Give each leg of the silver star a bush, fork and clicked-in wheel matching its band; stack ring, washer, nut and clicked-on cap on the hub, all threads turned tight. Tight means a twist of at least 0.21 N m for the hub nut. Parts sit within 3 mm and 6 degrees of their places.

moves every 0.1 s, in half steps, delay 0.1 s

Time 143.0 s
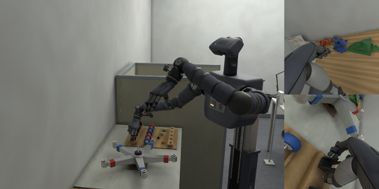C515 R484716742478597503483500401039t515519624i523574625m506573626r490540566l479539559e563647735 L518600551500600500590500544096t515512623i521394624m504394625r487393622l472396602e593580507

Rt500504500i500495500m500494500
Rt500504500i500495500m500494500
Rt500504500i500495500m500494500
Rt499500500i500495500m500500499
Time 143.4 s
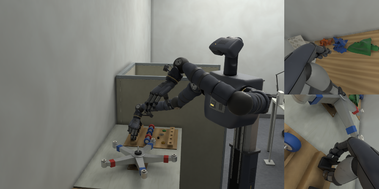C515 R484716742478597503483500401029t516523625i523567626m506567626r490540566l479539559e563647735 L518600551500600500590500544096t515512623i521394624m504394625r487393622l472396602e593580507

Rt500507498i500497499m500496498
Rt501521494i499492497m500490496r500500497l500500498
Rt503533489i498486495m500484494
Rt504535486i498483494m499482492r500500497l500500497
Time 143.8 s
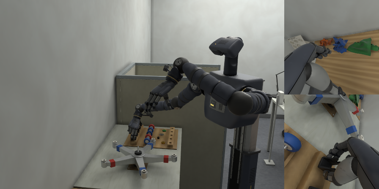C515 R484716742478597503483500401026t515525624i524566625m506566625r490540565l479539558e563647735 L518600551500600500590500544096t515512623i521394624m504394625r487393622l472396602e593580507

Rr500500497
Rm499482492r500500497l501501498
Rt503534487r500500497l501501498
Rr500500497l500501498
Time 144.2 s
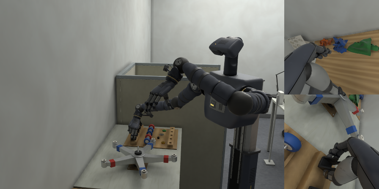C515 R484716742478597503483500401025t516526624i524566625m507566625r490540561l479540555e563647735 L518600551500600500590500544096t515512623i521394624m504394625r487393622l472396602e593580507

R500496500
R500486500i497483494r500501497l500500498
R500474500
R502462501l500501498
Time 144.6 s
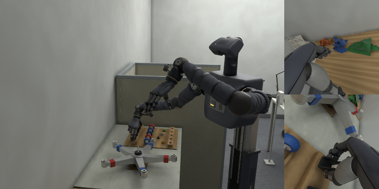C515 R484714742478597503483500401025t516526624i524566625m507566625r490541558l479541553e563647735 L518600551500600500590500544096t515512623i521394624m504394625r487393622l472396602e593580507

R503454497500504500500
R514448489500520500500r499501499l500501499
R525446478500542500500
R538452469500562500500
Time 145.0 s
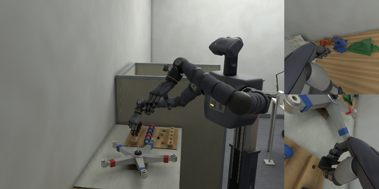C515 R485705741479597506474500404025t516526624i523566625m507566625r490542556l478542551e570646739 L518600551500600500590500544096t515512623i521394624m504394625r487393622l472396602e593580507

R545458463500572500500r500502499
R546464461500576500500
R541470461500578500500
R539476461497578501500
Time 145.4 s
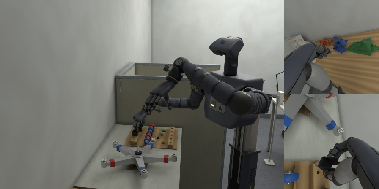C515 R496696733486597518424501435025t516526624i523566625m507566625r490543556l478542551e598650738 L518600551500600500590500544096t515512623i521394624m504394625r487393622l472396602e593580507

R539480461497576501500e558548443
R541482461500578500500e542560427
R541484461500578500500e527564416
R544486460500578500500
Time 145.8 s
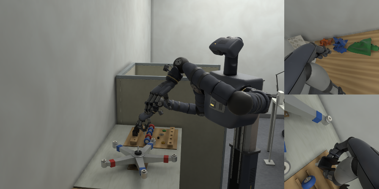C515 R505692725496597522401500486025t516526624i523566625m507566625r490543556l478542551e608662724 L518600551500600500590500544096t515512623i521394624m504394625r487393622l472396602e593579507

R547488459501576498500
R547490459501570498500
R544496460499560497500e500524450
R539504467499540497500e508506482
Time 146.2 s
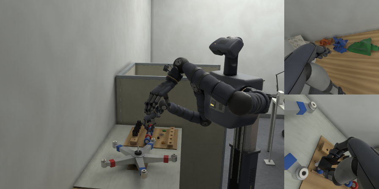C515 R514690718506598521405499532025t516526624i523566625m507566625r490543556l478542551e609670709 L518600551500600500590500544096t515512623i521394624m504394625r487393622l472396602e593579507

R530510476501522498500e513498499
R516508488e510498502
Re503498503
R500500500
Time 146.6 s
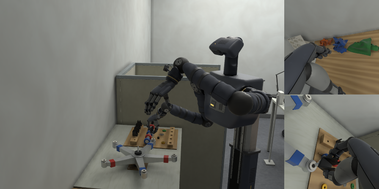C515 R520691714510597520411499545025t516526624i523566625m507566625r490543556l478542551e611671707 L518600551500600500590500544096t515512623i521394624m504394625r487393622l472396602e593580507

hold
R500502500
R501510503500496500500
R505518504500494500500
R503520503e514490513
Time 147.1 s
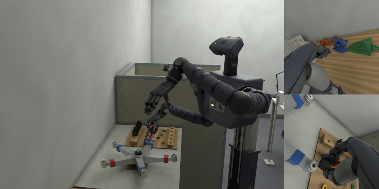C515 R520693714510597521410500543025t516526624i523566625m507566625r490543556l478542551e613670707 L518600551500600500590500544096t515512623i521394624m504394625r487393622l472396602e593580507

R502518501e507490518
R500516500e504490520
R500516500e504490515
R500518500e505492509
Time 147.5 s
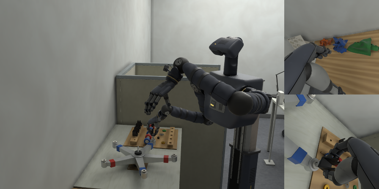C515 R520697714510597520409500543025t516526624i523566625m507566625r490543556l478542551e614668711 L518600551500600500590500544096t515512623i521394624m504394625r487393622l472396602e593580507

R500518500e504498500
R500516500
R500514500
R500512500
